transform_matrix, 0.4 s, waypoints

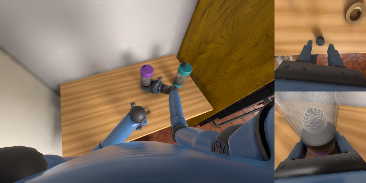R 594 -120 20, 55 75 -36, 81 -59 0, 74. L 274 -28 54, 1 -1 -100, 3 -100 1, 44. Base. Camera 96 -6 795, 49 -5 -87, -9 -100 0
right matrix: 0.211 0.807 0.552 0.594 0.289 -0.591 0.753 -0.120 0.934 0.001 -0.358 0.020; gripper: 0.074
left matrix: 0.999 0.030 0.010 0.274 0.031 -0.999 -0.014 -0.028 0.010 0.014 -1.000 0.054; gripper: 0.044
base: 0.000 0.000 0.000

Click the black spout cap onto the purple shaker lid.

right matrix: 0.218 0.807 0.549 0.594 0.294 -0.590 0.752 -0.120 0.931 -0.003 -0.366 0.019; gripper: 0.065
left matrix: 1.000 0.031 -0.001 0.274 0.031 -1.000 0.001 -0.028 -0.001 -0.001 -1.000 0.020; gripper: 0.043
